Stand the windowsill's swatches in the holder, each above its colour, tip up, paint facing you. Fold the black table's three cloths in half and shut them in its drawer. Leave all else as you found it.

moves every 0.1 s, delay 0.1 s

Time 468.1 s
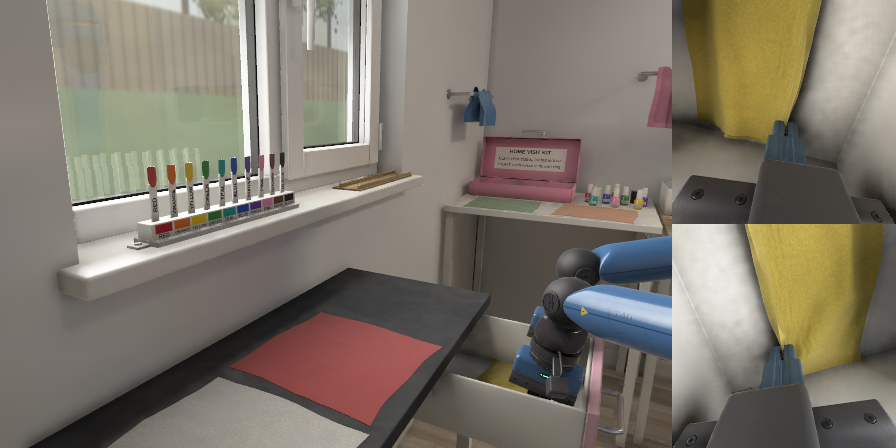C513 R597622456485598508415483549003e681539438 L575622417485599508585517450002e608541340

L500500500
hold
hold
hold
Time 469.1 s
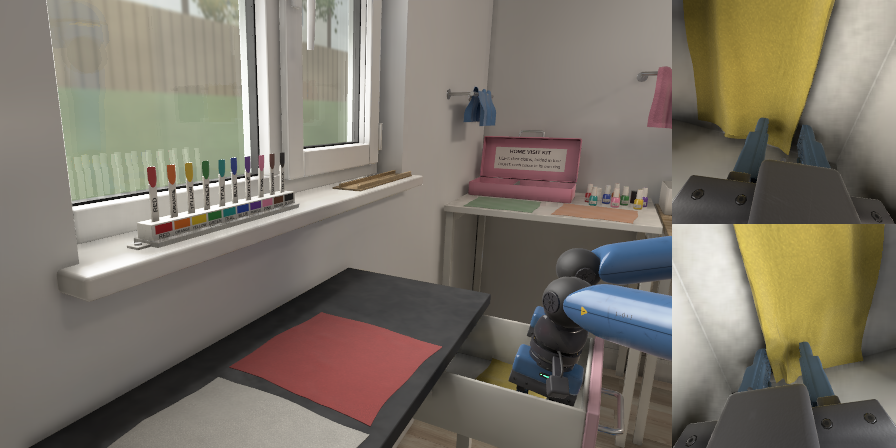C513 R597621456485598508415483549035e681539438 L575621417485599508586517451035e608541339

R502487499 L502487499
R502487499501500499500 L501487499
R501487499 L501488499
R500487499 L500488499501500500500
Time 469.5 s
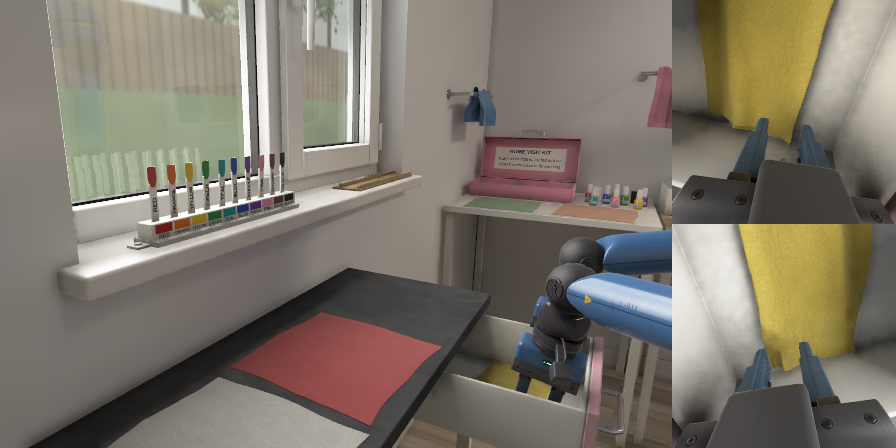C513 R598615456485598509414483549035e683538438 L575615417485599508586517451035e609541338

R500486500 L500486500
R500484500 L499484500
R499479500 L498478500
R497472501 L497472500
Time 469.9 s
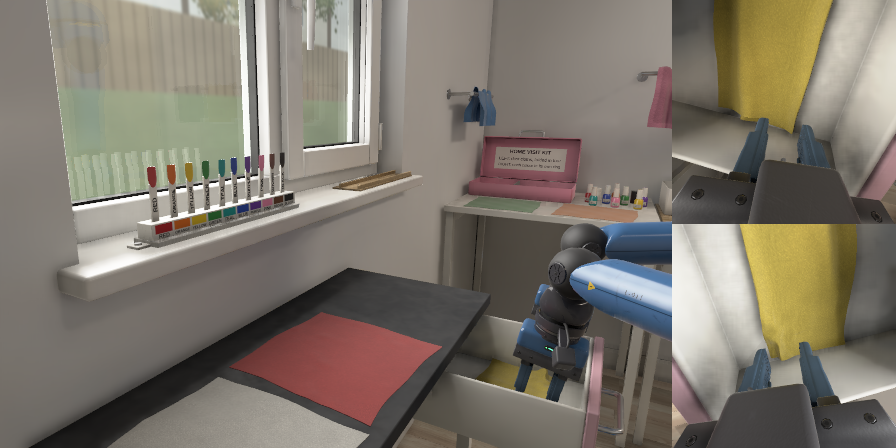C513 R598608456485598509414483549035e684538438 L575608417485598509585517451035e609541336

R496464501 L496464501
R494458501 L494458501
R490456501 L490456500
R484458500499500499504 L483458499499500500503
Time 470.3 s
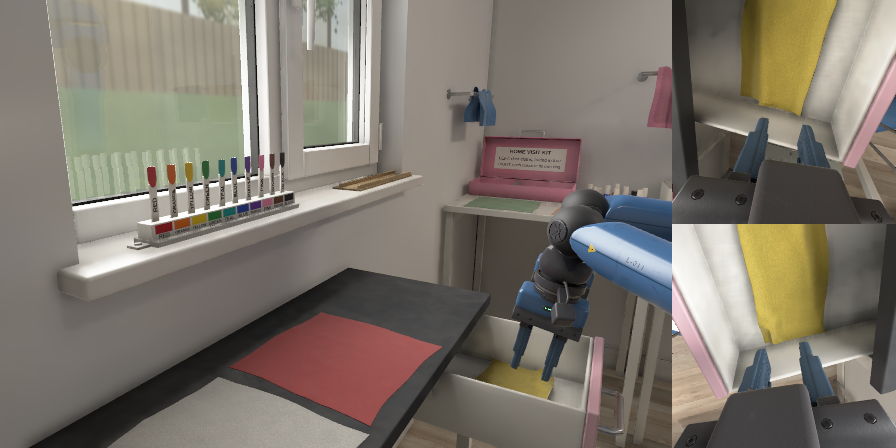C513 R595590456485598509415483549035e682538438 L572590417485598509585517451035e610541337

R471472497 L470472497498500499500
R459487494499501498507 L458488495498500498506
R453495493498501497500 L452495494498501498500
R452498492498501497503 L451497494498501498505
